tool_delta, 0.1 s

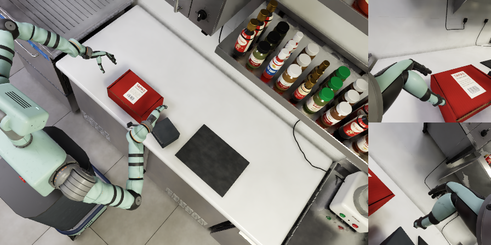R 99 1389 654, 46 73 50, 43 -68 60, 70, tips 12 -2 104, 18 81 106, 3 80 105. L -178 1382 903, 54 70 -46, -64 0 -77, 69, tips 13 2 105, 17 -77 107, 4 -81 105. Base. Camera 1575, 14 91 40, 99 -16 0

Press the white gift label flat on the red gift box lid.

done
